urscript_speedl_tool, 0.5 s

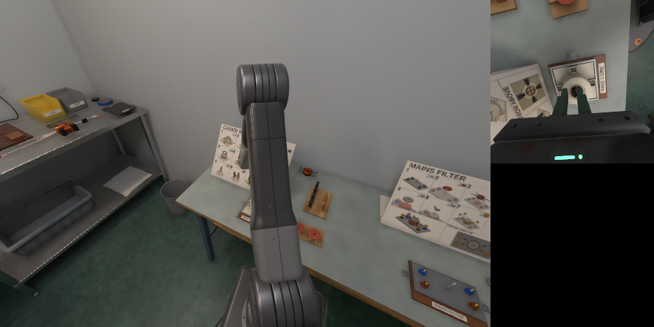R 75 694 589, 1 100 0, -56 0 -83, 16. Base. Camera 789, 0 64 77, 100 0 0

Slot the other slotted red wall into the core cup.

speedl(in_tool([0.121, -0.092, -0.014, -0.01, 0.00, 0.71]), a=5)
rq_move(199)
set_base([0.000, 0.000, 0.000])
